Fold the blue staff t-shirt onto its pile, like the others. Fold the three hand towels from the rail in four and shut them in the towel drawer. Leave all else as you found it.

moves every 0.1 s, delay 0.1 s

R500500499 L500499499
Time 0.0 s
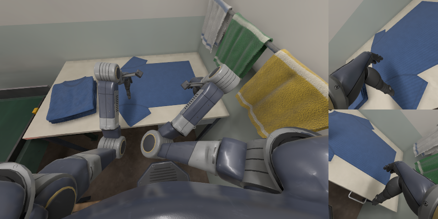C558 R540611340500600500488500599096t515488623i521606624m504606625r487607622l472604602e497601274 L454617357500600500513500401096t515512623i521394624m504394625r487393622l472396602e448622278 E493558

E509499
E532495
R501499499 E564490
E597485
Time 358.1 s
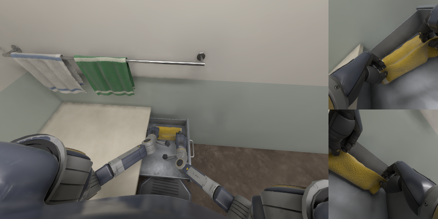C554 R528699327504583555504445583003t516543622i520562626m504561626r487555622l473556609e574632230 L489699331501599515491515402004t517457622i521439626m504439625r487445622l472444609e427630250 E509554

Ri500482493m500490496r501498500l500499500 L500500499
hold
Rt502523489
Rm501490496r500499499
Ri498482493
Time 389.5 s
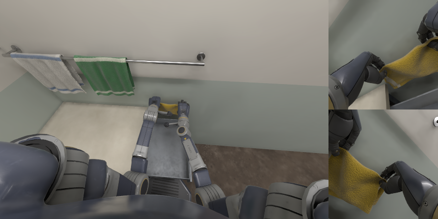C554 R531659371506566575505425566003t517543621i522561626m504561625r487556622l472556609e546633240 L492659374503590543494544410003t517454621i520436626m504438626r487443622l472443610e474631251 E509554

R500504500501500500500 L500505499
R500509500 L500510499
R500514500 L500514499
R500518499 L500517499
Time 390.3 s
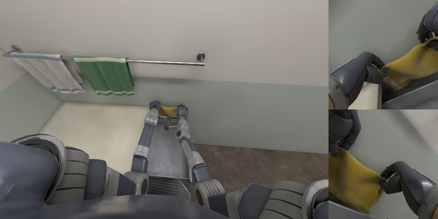C554 R531673371505566575505424565003t517543621i522561626m504561625r487556622l472556609e547633245 L492673374503590544494544410003t517454621i520436626m504438626r487443622l472443610e474631251 E509554

R500516499e504499510 L500516499
R500512498e506500507 L500512498
R500509498499500500500e503500505 L500509497499500501500
R499506495e502500501 L499506495498500501500
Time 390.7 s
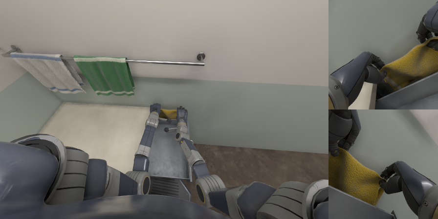C554 R531679371505566575505425566003t517543621i522561626m504561625r487556622l472556609e548633248 L492679373503590543493543410003t517454621i520436626m504438626r487443622l472443610e476631252 E509554

R500504492499500500500e503500497 L499505493498500500500
R499505489498500500500e503501493 L499505490498500500500
R498505486498500500500 L499505487497500500500
R498504483498500500500 L499504484497500500500
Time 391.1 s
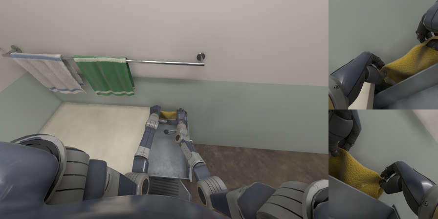C554 R531682367505568573505427568003t517543621i522561626m504561625r487556622l472556609e550633245 L492682369503592540493540408003t517454621i520436626m504438626r487443622l472443610e474632250 E509554

R498503481 L499503482498500500500
R498502479499500500500 L499502481498500500500e492502487
R498502479498500500500 L499502481497500500500e490501487
R498501482 L500501482e488501489
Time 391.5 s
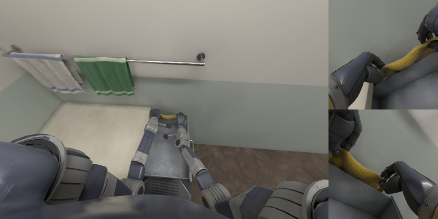C554 R530683358505570571505428570003t517543621i522561626m504561625r487556622l472556609e553634238 L492683362503593536493536407003t517455621i520436626m504438626r487443622l472443610e469632244 E509554

R498501485499500500500i498482493 L499500486498500501500e490501492
R498500489 L499500491e496500495
R499500492 L499500494m500509496e501499496
L500499496
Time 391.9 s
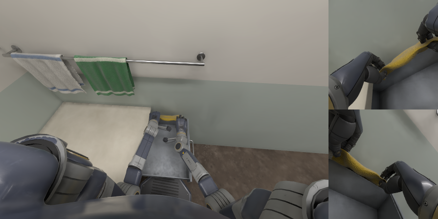C554 R529684354505570571505429570004t517543622i521562626m504561625r487556622l472556609e556634235 L491684357502594534493534406003t517455621i520436626m504438626r487443622l472443610e467633241 E509554

hold
hold
hold
hold
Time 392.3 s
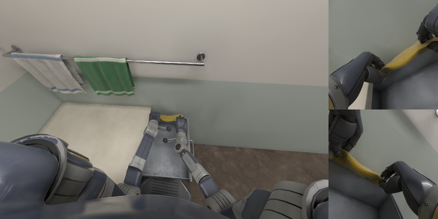C554 R529684354505570571505429570004t517543622i521562626m504561625r487556622l472556609e556634235 L491684357502594534493534406003t517455621i520436626m503438625r487443622l472443610e467632241 E509554

hold
hold
hold
hold
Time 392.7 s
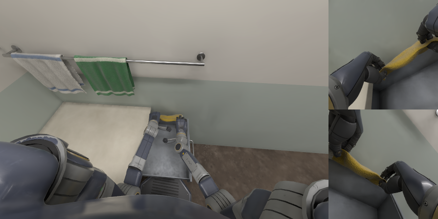C554 R529684354505570571505429570004t517543622i521562626m504561625r487556622l472556609e556634235 L491684357502594534493534406003t517455621i520436626m503438625r487443622l472443610e467632241 E509554

hold
hold
hold
hold
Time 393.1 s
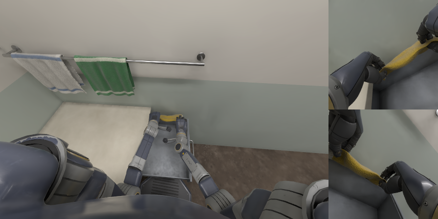C554 R529684354505570571505429570004t517543622i521562626m504561625r487556622l472556609e556634235 L491684357502594534493534406003t517455621i520436626m503438625r487443622l472443610e467632241 E509554

hold
hold
R500501498 L500500498
R500502497499500500500 L499502497499500500500e506499499
R500504496498500500500 L499504495498500500500e507499498
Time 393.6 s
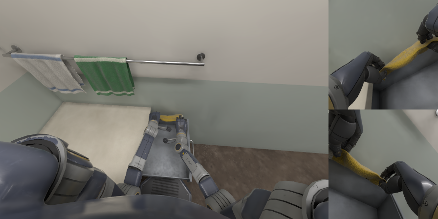C554 R529684353505571571505429570004t517543622i521562626m504561625r487556622l472556609e556634234 L491684357502594534493534406003t517455621i520436626m503438625r487443622l472443610e468632240 E509554

R500506495497500500500 L499506494497499500500e505499498
R500509493497500501500 L499508492496500500500e507498498
R500510492496500501500 L498510491496500500500t502481491e509497497
R500510493496500500500t502522490 L499511491496500501500e509497498
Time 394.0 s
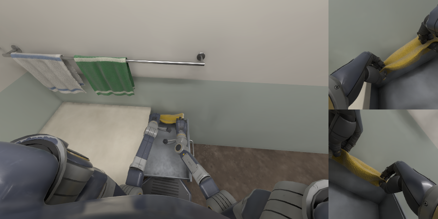C554 R529687351505574568505432573004t517542622i521561626m504561625r487555622l472556609e557634233 L491687354502596529493529405003t517455621i520436626m503438625r487443622l472443610e471631239 E509554

R500511493496500500500 L499512491495500501500e510497499
R500512493496500500500 L498512492495500500500e511497500
R499511494495500500500i499482493r501498499 L499511493495500500500e510497501
R499511494495500501500l500499500 L499512493496500500500
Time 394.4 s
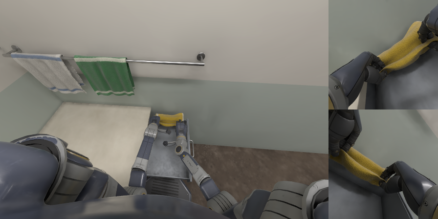C554 R529693348505578563505437578003t517542622i521561626m504561625r487555622l472556609e557634233 L490693351502597522493523403003t517456622i520436626m503439625r487443622l472443610e475630239 E509554

R500512495495500501500 L499513494496500500500
R500512495495500500500 L499513494496500501500
R499511496495500500500 L499511494496499501500
R499510495495500500500 L499510493496500500500
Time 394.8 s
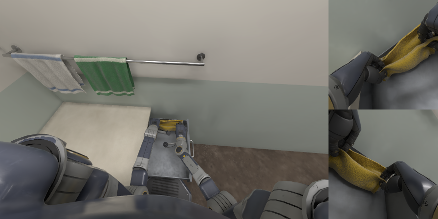C554 R529699345504583556505444582003t517542622i521560626m504561625r488555622l472555609e557634234 L490699348501599516493516402003t517456622i520437626m503439625r487443622l472443610e476630240 E509554

R499509494495500500500m501491497 L499509493497500500500
R499508492496500501500 L499508491498500500500
R499506490 L499507489498500500500e506498496
R499505488498500500500t501523489 L499506488e511496494
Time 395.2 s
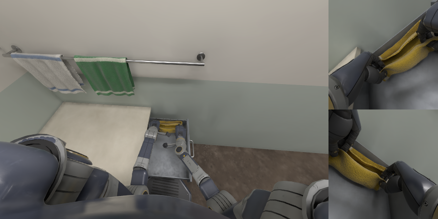C554 R529702343504586551506449586003t517542623i521560626m504560625r488555622l472555609e557634233 L490702345501599512493512401003t517456622i520437626m503439625r487443622l472443610e476630240 E509554

R499505487i499482493 L499505487499500500500m501509497e512495493
R499504485498500500500 L499505486e512494492
R499504484498500500500m500491496 L499504485499500500500e511493492
R499503486498500500500 L498502486r500502499l500501500e509494492
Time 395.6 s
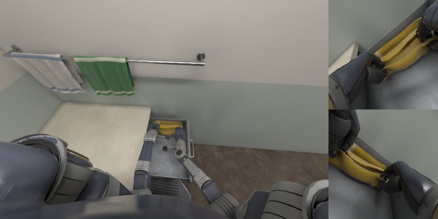C554 R528705336504588548506452587003t518542623i523560626m505560625r488555622l472555609e561634230 L489705339501599510493510401003t517456622i520437626m504439625r487443622l472443610e481627235 E509554

R498502489 L498501489499500500500e507496494
R499502492 L499501492
R499501495 L500501495499500500500
hold
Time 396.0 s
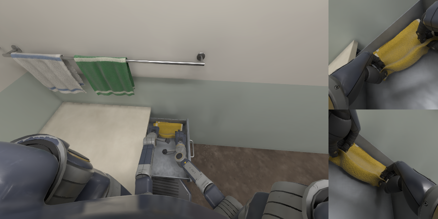C554 R528706333503588547506453588003t518541623i523559626m504560625r488555622l472555609e563634229 L489706335501600509493509401003t517456622i520437626m504440625r487444622l472443610e483626233 E509554

R500500499 Lt502479490i500519494
hold
R500500499
Li500519493m500509496r501502500l500501500
R500500497499500500500 L499499497t501478489
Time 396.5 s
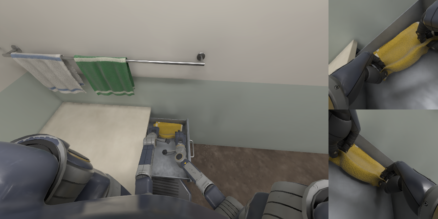C554 R528706332503588547506453588003t518541623i523559626m504560625r488555622l472555609e563634229 L489706334501600509493509401003t517457622i521438626m504440625r487444622l472444610e483626233 E509554

R499500494 L499500494e507496497
R499500492499500500500 L499500492m501509496e509494496
R499501492 L499500491e507495496
R499501492 L499501491e507495496
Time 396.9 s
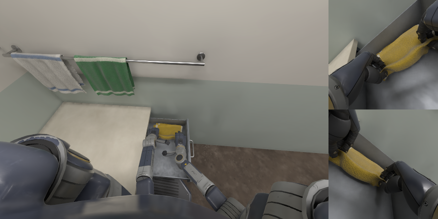C554 R528706329504589546506454589003t518541623i523559626m504560625r488555622l472555609e564634228 L488706332501600509493509401003t518457622i522438626m504440625r488445622l472444609e486624232 E509554

R499501492499500500500 L499501492e508495497
R499500494t500519492i497485495m500493497 L499500494t500482492i498516494m500508497e507496498
Rt500516494i498487496m500494498 Lt500486494i498514495m500507497
R499500498t500513495i498489496r500499500 Lt499488495i499513495m501506497l500499500
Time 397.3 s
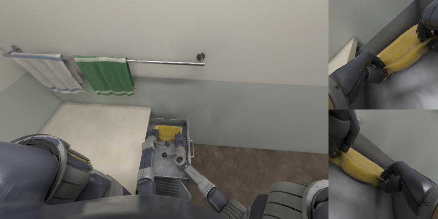C554 R528706327504589545506455589004t517541623i521559626m504560625r488554622l472555609e566633227 L488706329501600509493509401003t517457622i521438626m503440626r488445622l472444609e489622230 E509554

Rt499506498i499493498m500496499r500501500l500502500 Lt499496499i500509498m501504499r500499500l500497500e505497502
R500500498t498495500i499500499m500501499r500506500l500506500 L500500499t498508502i500503499m500500499r500494500l500494500
Rt498492501i500502500m500502500r500507500 L500499498t498510502i500501499m500499500r500493500l500494500
Rt498493501m501502500r500506500l500506500 Lt498510501m500498500l500495500
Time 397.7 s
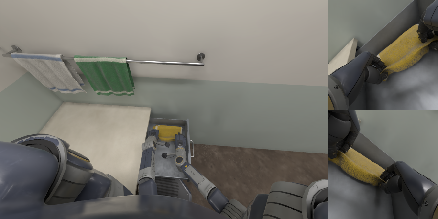C554 R528706327504589545506455589011t516535624i521561626m504561625r488559622l472560609e566633226 L488706329501600509493509401010t516464624i521439626m504440625r488440622l472439609e490622231 E509554

Rt499495500i500501499 Lt498507500
Ri500500499r500501500 Lt499503500
Rt500499500l500501500 Li500499500m500499500l501498500
R499498499t500499500i500503500m500503500r500502500l500503500 Li500497500m500497500r500498500l501497500e506497501
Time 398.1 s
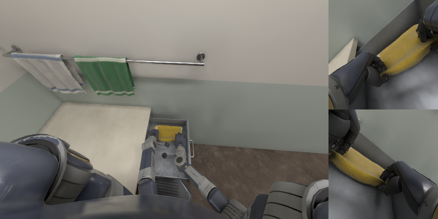C554 R528706327504589545506455589016t515530624i521561625m504562625r488562622l472564609e566633226 L488706329501600509493509401017t515470624i521438625m504439625r488438622l472436609e490621231 E509554

R499497498i500502500 L500498498i500499500l500498500
R500497497t500497500i500505501m500505500r500505500l500505500 L499497497t500503500i500496500m500493500r500496500l500496500
R500497497t500499500i500501500m500501500r500502500l500501500 L499497496t500501500i500499500m500498500r500499500l500499500e505496498
R499497497t500495500i500505500m500504500r500505500l500505500 L499497497t500505500i500495500m500495500r500495500l500495500
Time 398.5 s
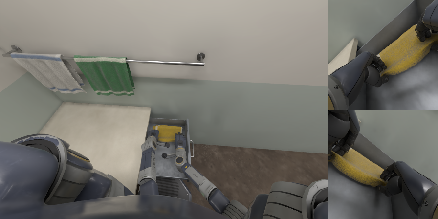C554 R527705326503589545506455589022t515528624i521565625m504566625r488566622l472568609e567633226 L488705328501600509493509401023t515472624i521435625m504433625r488434622l473432609e492620230 E509554

R499497497t500499500i500501500m499500500r500501500l500501500 L500497497t500501500i500498500m500501500r500499499l500499500
R500493495t500494500i500506500m500506500r500506500l500506500 L499492496501500500500t500506500i500493500m500495500r500493499l500494500e507494496
R499486493501500500500t500498500i500502500m500502500r500502500l500501500 L499486493502500500500t500502500i500498500m500499500r500498500l500499500e510490492
R499482492t500493500i500507500m500507500r500507500l500507500 L499482491502500500500t500507500i500493500m500493500r500493500l500493500e512487490
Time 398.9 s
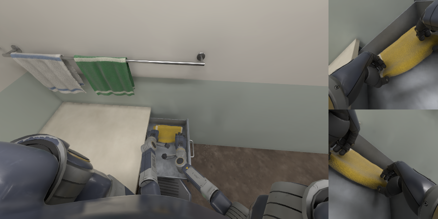C554 R527701324503589546506454589031t515524624i521570625m504570625r488571622l472573609e569632224 L488702326501599510493510401032t514476624i521430625m504430625r488429621l472428610e495617228 E509554

R499482491501500500500t500498500i500502500m500502500r500502500l500501500 L499480491502500500500t501502500i500498500m500498500r500498500l500499500e515485492
R499479492502500500500t501493500i500506500m500506500r500506500l500506500 L499477492502500500500t501507500i500494500m500494500r500494500l500493500e517482493
R499473493502500500500t501499500i500501500m500501500r500501500l500501500 L499473493503500500500t500501500i500499500m500499500r500499500l500499500e518480493
R499470493502500500500t500494500i500506500m500506500r500505500l500506500 L499470493504500500500t500506500i500495500m500494500r500494500l500494499e518478493
